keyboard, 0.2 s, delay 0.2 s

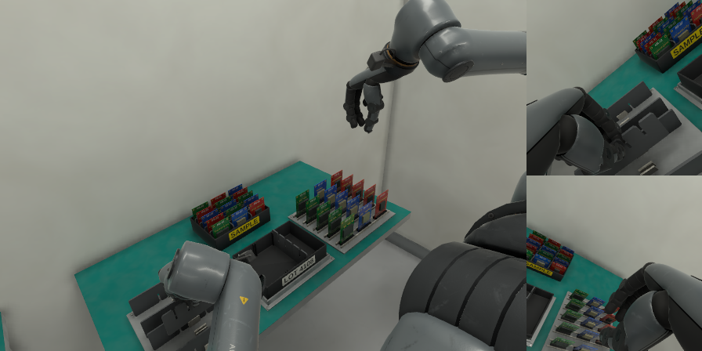R 183 277 641, 0 100 0, -42 0 91, 17, tips 17 30 124, 25 64 125, 6 64 124, -13 40 67. L -186 530 432, -5 100 6, 62 8 -78, 0, tips 16 -40 122, 24 -54 124, 6 -53 124, -13 -40 60. Camera 643, -5 52 86, 100 9 0

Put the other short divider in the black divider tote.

L> d13 r1 w14 e8
